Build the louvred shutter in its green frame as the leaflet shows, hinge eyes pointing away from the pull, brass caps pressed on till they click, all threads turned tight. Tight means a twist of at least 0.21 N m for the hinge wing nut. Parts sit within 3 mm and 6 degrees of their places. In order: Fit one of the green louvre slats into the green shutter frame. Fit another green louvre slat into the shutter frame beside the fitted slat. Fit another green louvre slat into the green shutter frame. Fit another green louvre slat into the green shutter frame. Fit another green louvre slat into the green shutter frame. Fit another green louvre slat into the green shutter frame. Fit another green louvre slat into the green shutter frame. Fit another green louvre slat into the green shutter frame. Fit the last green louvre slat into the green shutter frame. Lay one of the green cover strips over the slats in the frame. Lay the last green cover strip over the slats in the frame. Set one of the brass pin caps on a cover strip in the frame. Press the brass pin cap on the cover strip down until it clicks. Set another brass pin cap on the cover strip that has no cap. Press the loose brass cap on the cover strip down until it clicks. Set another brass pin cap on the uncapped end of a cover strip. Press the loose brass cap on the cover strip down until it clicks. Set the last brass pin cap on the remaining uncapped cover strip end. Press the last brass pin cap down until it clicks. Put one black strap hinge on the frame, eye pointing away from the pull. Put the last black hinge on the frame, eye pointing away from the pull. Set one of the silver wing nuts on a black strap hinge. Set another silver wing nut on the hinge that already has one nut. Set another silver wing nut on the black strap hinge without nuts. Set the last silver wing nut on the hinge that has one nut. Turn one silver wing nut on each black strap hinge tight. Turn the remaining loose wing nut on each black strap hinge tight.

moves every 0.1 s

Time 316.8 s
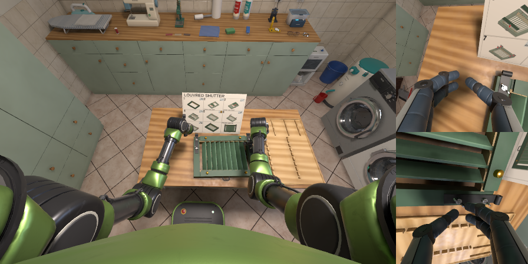C561 R589728352515596523478480596010t500486646i512513647m488513646e560652273 L472712365467589531594529516010t500514646i512487647m488487647e448655262

L561533465489493490500
L556530465489494491500
L549527468490494492500
L533524477493496494500
L518522487
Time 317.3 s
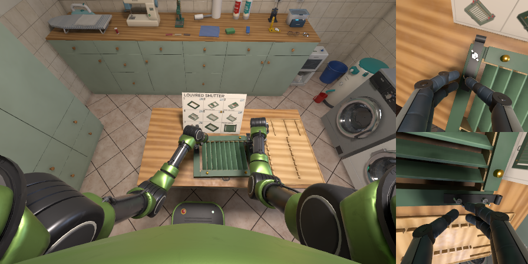C561 R589728352515596523478480596010t500486646i512513647m488513646e559652273 L494725352475596516595522521010t500515646i512487647m488487647e452655263

L506514494
L501506498500500499500
hold
L499500499
hold
hold
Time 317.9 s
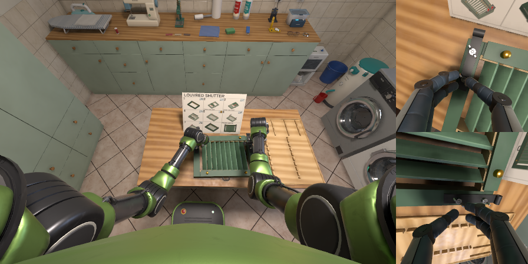C561 R589728352515596523478480596010t500486646i512513647m488513646e559652273 L495728352476596515596521521010t500514646i512487647m488487647e453655263

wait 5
R499499499 L499499499
hold
hold
R499504499501500500500 L499504500
R498509499 L498509500500499499500
R498514499 L498513500
R499514499500502499500 L499514499500502499500
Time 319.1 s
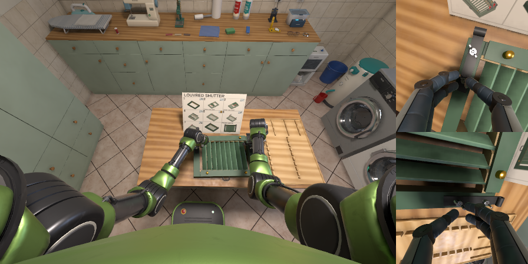C561 R588730352515596524478480595010t500486646i512513647m488513646e559652273 L495730352476596515596520521010t500514646i512487647m488487647e453655264

R499510499500513499500 L500510499500514500500
R499505498500528500500 L500505499500528500500
R498501498501547500500 L500501498500546500500
R498499498500562500500 L500500498500560500500
R497499498500570500500 L501500497500569500500
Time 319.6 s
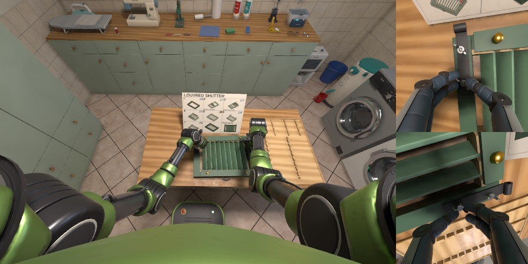C561 R588734352523596517515479597010t500486646i512513647m488513646e561649279 L495734352483596522597521485010t500515646i512487647m488487647e453654266

R497499499500574501500 L501499497500573499500
R497499499500574501500 L500499497499573499500
R497498499500575501500t500500499 L499499497499573500500
R497498500500575500500 L499499497499573500500
R497499500500575500500 L498499497499573500500
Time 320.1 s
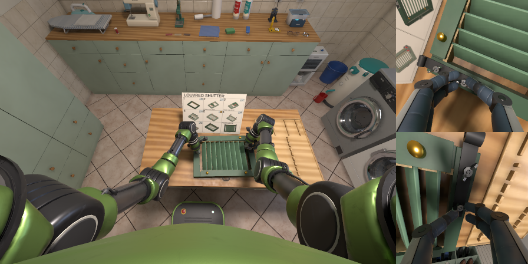C561 R587734351524596484596479519011t500485645i512513647m488513646e567646285 L496734351515596524521521404011t500515646i512487647m488487647e455651277

R497499501500574501500i500500499 L498499497499573500500
R498499501500574501500 L497500497500573500500
R498498501500574500500 L496499498500573500500
R498498501501571500500 L496499498500573501500t500499499
R499498501501550500500 L496499499500573501500
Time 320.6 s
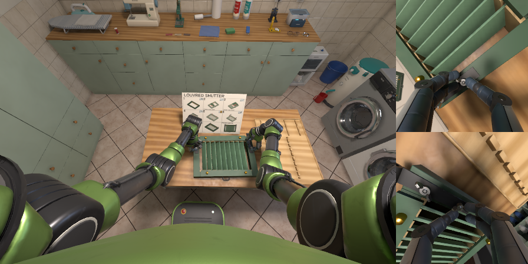C561 R586734351496596471560479423011t500485645i512513646m488513646e567649277 L495734350528596498425521437010t500514645i512487647m488487647e461644288

L497499500500573501500
R499499500 L497499501500573501500
L497499502500573500500
Rt500501500i500500501 L497499502501573500500
L498499501501573500500t500501501
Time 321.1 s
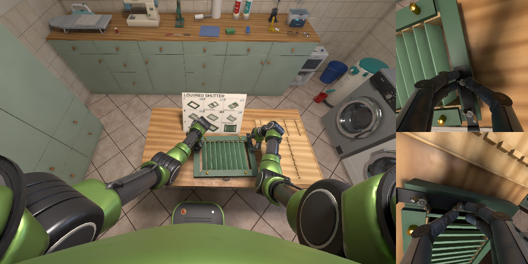C561 R586734352490596473541479411011t500485645i512514646m488513646e567651275 L494734350511596474410521539010t500514645i512487647m488487647e466644287

L499499501501573500500
L500499501501569500500
L499499501501548500500
R499499499 L499500501501525500500
Ri500499499 L499500500
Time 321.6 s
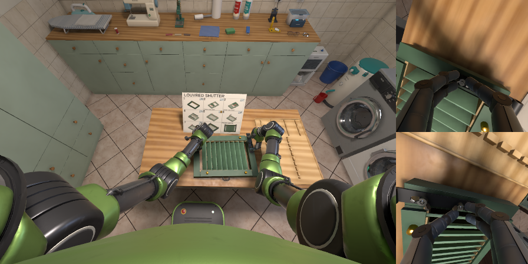C561 R586734352490596473541479411010t500486645i512514647m488513646e567651275 L493734351487596475470520593011t500515646i512487647m488486647e463649278

hold
hold
R499495498500492500500t500500501 L499495498500491500500
R499491498500481500500 L499491498500481500500
R499488498500465500500 L499488497500465500500
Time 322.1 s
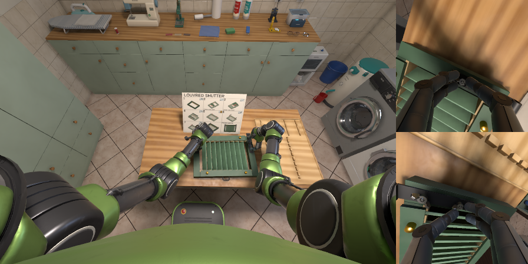C561 R586733351492596472549479415010t500485646i512513646m488513646e567650275 L493733350489596475464520591011t500515646i512487647m488486647e463648278

R499487498500452500500 L499488497500452500500
R500490498500440500500t500500499 L499492497500440500500
R500495497500433500500 L499495497500433500500
R500498497500429500500 L499498497499428500500
R499499497500427501500 L500498497499427500500
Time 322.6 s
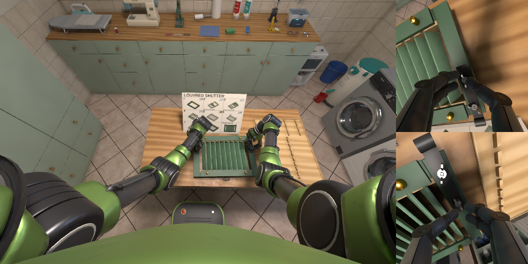C561 R587730350514596475594479473010t500486645i512513646m488513646e567648282 L494730349510596475411520540011t500515646i512487647m488486647e464645284

R500498498500426501500 L500499498499426501500
R500498498499426500500 L500499498499426501500
R501498498499426500500 L500499499499426501500
R501499499499426500500 L500499498500426500500
R501499500500426500500 L501499499500427500500
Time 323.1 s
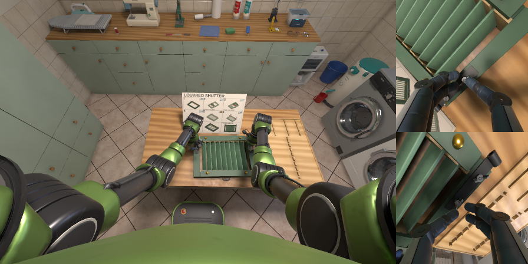C561 R588729351528596505557479579010t500485645i512513646m488513646e563649281 L496730349528596501432520429011t500515646i512487647m488486647e460646285

R500500500500426500500 L500499499500426500500
R500499500500426500500 L501499500499426499500
R500499500499428499500 L500499500499428499500
R500500499499439499500 L500501500499439499500
R500503499499454499500 L500503499499453499500
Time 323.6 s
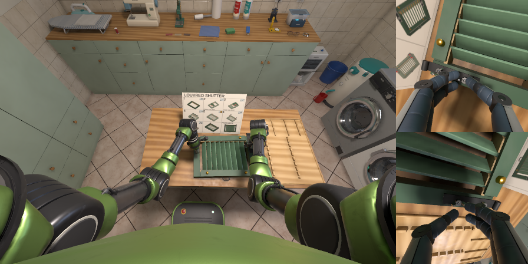C561 R589730352509596527458479588010t500485645i512513646m488513646e559653270 L496730351513596524529520406011t500515646i512487647m488486647e455651275

R500508499500473499500 L500509499500472500500
R499513500500489499500 L499513499500489500500
R499511499500509500500 L499511500500510500500
R499506499500527500500 L498506499500527500500
R498501498500545500500 L498501499501544500500
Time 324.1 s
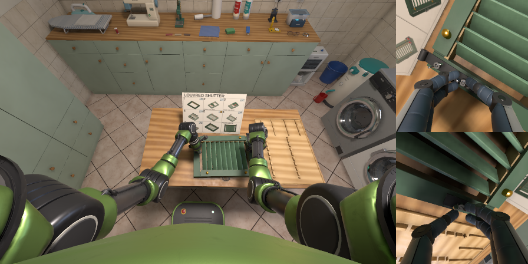C561 R588733352505596528444480580010t500485645i512513646m488513646e559653270 L496734351509596526544520412011t500515646i512487647m488486647e455651275

R498500498500556500500 L498500497500556500500
R498499497500562500500i500501500 L498499497500563500500
R498499497500565500500 L498499497499565500500t500499499
R498499498500566500500 L497499498500565500500
R497499498500566500500i500501501 L497499498500565500500
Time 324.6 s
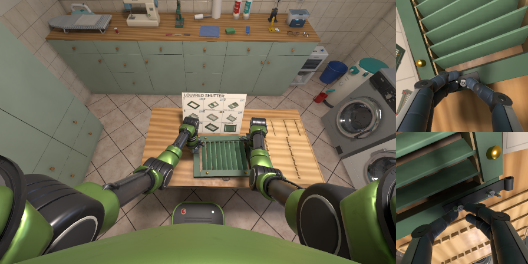C561 R588734351526596513534479592011t500485645i512513646m488513646e562649280 L496734350527596508454520414011t500515646i512487647m488486647e459646285

R497499498500565501500 L497499498500565501500
R497498499500565501500 L497499499500566501500t500499500
R498498499500565501500 L497499500500566501500
R498499500500566500500 L497499500500566500500
R498499500500566500500t500501500 L497499501500565500500
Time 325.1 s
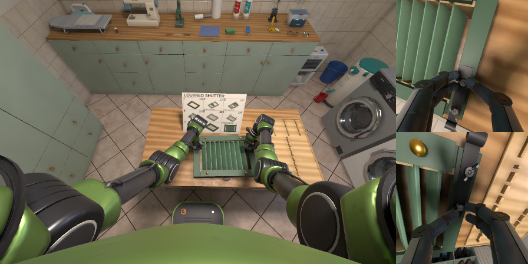C561 R587734351526596488592479532011t500485645i512514647m488513646e566646285 L495734349523596485404520481011t500515645i512487647m488486647e465643289

R498499500500566500500 L498499501500565500500
R498499500500565501500 L498499501501565501500
R498499501500565501500 L499499501501565500500
R499499501500565500500 L499499501501565500500
R499499501501562500500t500502500 L500499502501562500500
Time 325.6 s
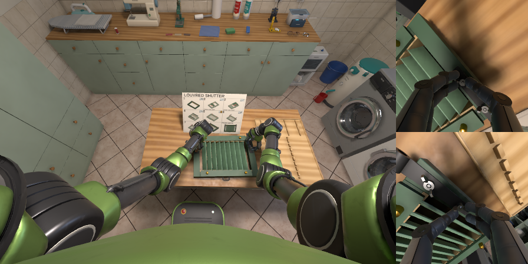C561 R586734351501596471571479433011t500485646i512514647m488513646e568648279 L494734350497596472438521576010t500514645i512487647m488486647e465646282

R499499500501544500500i500499499 L499499501501544500500
hold
hold
hold
Ri500499500
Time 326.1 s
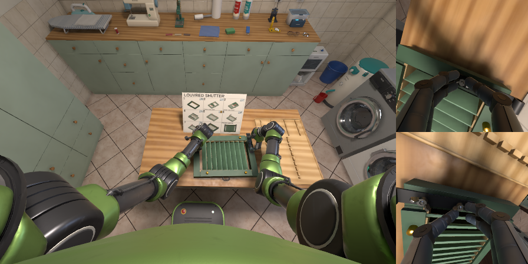C561 R586734352490596473541480411010t500486646i512514646m488513646e567651275 L493734351487596476472520594010t500514645i512487647m488486647e463649277

R499498499500499500500 L499499499500499500500
R499495498500491500500 L500495499500491500500t500501500
R500491498500481500500t500501499 L500491499500481500500
R500488498500466499500 L499488498500466500500
R499487498500453499500t500500499 L499488497500453500500
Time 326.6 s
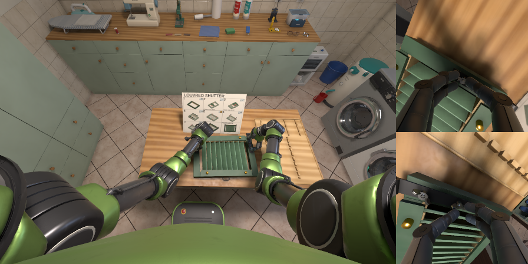C561 R586732351496596472558479421009t500487645i512513647m488513646e567650276 L494732350492596474454520586011t500515645i512487647m488486647e464648279

R499491498500441500500t500499500 L499492497500441500500
R499495497500433500500 L499495497500433500500
R500498497499428500500 L499498497499428500500
R499498497499426501500 L499498497499426500500
R500498498499426501500 L500499498499426501500
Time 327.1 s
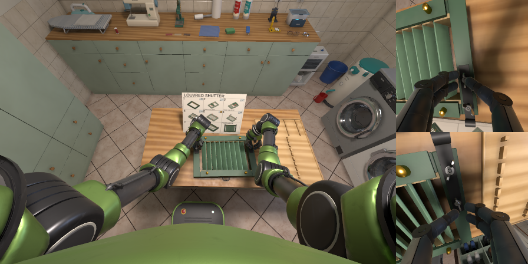C561 R587730350522596481598479505010t500486645i512513647m488513646e566647282 L494730349519596479403521509011t500515645i512487647m488486647e464644286

R500498498500427501500 L500499498500426501500
R501499498500427500500 L501499498500426501500
R501499499500426500500 L500499498499426500500
R501499500499426500500 L501499499499426500500
R500499500499426500500 L500499500499426499500
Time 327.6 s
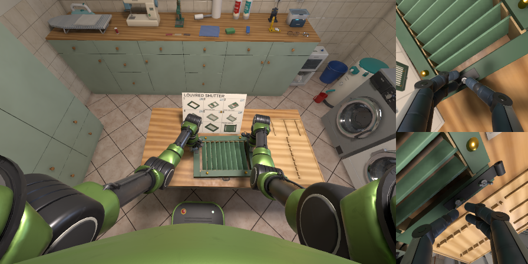C561 R589730351526596511539479590010t500486645i512513647m488513646e562649279 L496730350527596507450520416011t500515645i512487647m488486647e459647283

R500499500499426500500 L500499500500426500500
R500499500500428499500 L500499500500428500500
R500500499500439499500 L500501500499439499500
R500503499500453499500 L500503499499452499500
R500509499499472499500 L500509500500471499500
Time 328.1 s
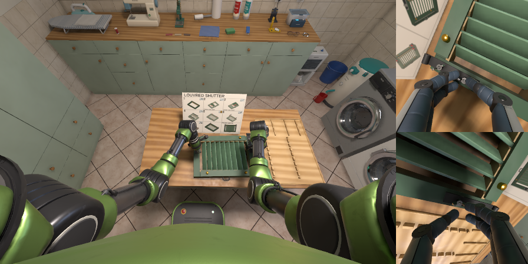C561 R589730352506596528447479582010t500486645i512513647m488513646e559654268 L496730351509596526542520411011t500515645i512487647m488486647e454652274

R499513500500489499500 L499513499500489500500
R499511500500509500500 L499511500500510500500
R499506499500527500500 L499506499500527500500
R498501498500544500500 L498502498501544500500
R498499497500556500500 L498500497500556500500
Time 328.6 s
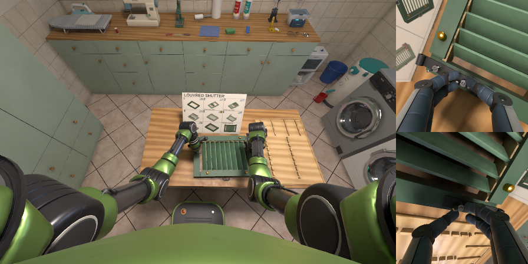C561 R589734352510596527461479590010t500486645i512513646m488513646e559653271 L496734351513596524528520406011t500515645i512487647m488486647e455651276

R498499497500562500500i500501500 L498499497500563500500
R498499497500565500500 L498499497499565500500t500499500
R498499498499565500500 L497499498499566500500
R498499498499566500500 L497499498500566500500
R498499498500566500500 L497499499500566500500
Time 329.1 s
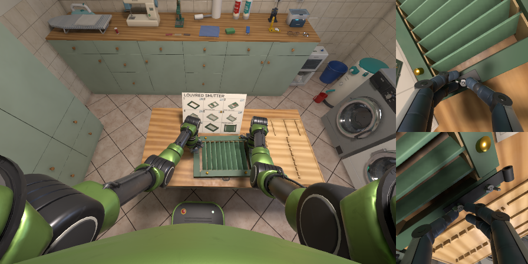C561 R588734351527596510542479588010t500485645i512513646m488513646e563648282 L495734350527596506446520418011t500515646i512487647m488486647e460645287

R497499498500566500500 L497499499500565501500
R497499499500565501500 L497499500500565501500
R498499500500565501500 L497499500500566501500t500499500
R498499500500566500500 L497499501500566500500
R498499500500566500500i500501501 L498499501501566500500
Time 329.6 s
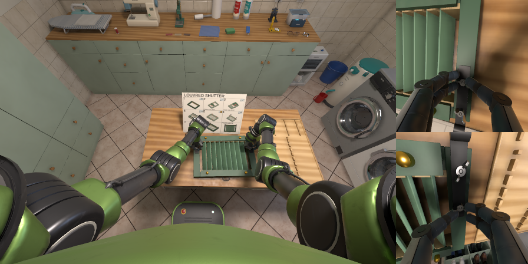C561 R587734351521596480598479504011t500485645i512513646m488513646e567646285 L494734349518596478403520510010t500514646i512487647m488486647e466642289

R498499500501566500500 L498499501501565500500
R498499501501565500500t500500501 L499499501501565500500
R499499501501565500500 L499499501500565500500
R499499501500561500500 L500499501501562500500
R499499500500543500500t500501500i500499500 L499499501501544500500
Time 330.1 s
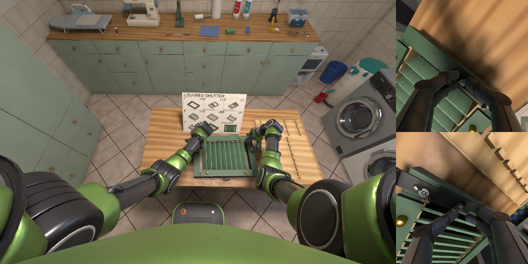C561 R586734351496596472557479421012t500485646i512514647m488513646e568650277 L494734350492596473454521586010t500514646i512487647m488486647e465647280

R499499500500523500500 L500499500501523500500
Rt500501499i500499499 Lt500501500
hold
hold
hold
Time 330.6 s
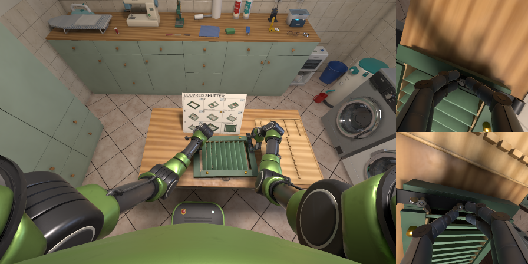C561 R586734351490596473540479411011t500485646i512514647m488513646e567651275 L494734350487596476472520594011t500514646i512487647m488486647e463649277

R500495498501491500500 L499496499500491500500
R499491498500481500500 L499492499500481500500
R499487498500466500500 L499488499500465500500
R499487498500453500500 L498488497500453500500
R499491498500441500500 L498491497500441500500
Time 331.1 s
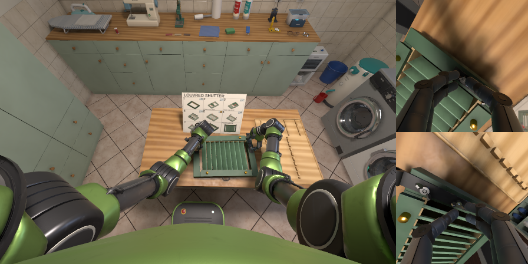C561 R586731351500596471568479430011t500486645i512514646m488513646e567650277 L494731350496596473441520578011t500515646i512487647m488486647e464647280

R499495497500433500500 L499495497500433500500
R500497497500428500500 L499498497499428500500
R500498497500426501500 L500499497499426500500
R501498498499426501500 L500499497499426501500
R500499498499426500500 L501498498500426501500
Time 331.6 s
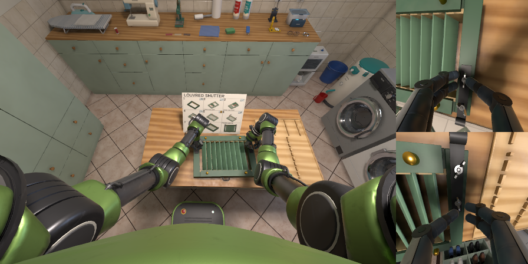C561 R588730350525596486594479525010t500486645i512514646m488513646e566647283 L495730349523596483403521487011t500515646i512487647m488486647e464644286

R500499499500426500500 L500499498500426501500
R500499499500426500500 L500499499500426500500
R500498499499427500500 L500499499499426499500
R501499499499427500500 L500499500499426499500
R501499500499426500500 L500499500499426499500
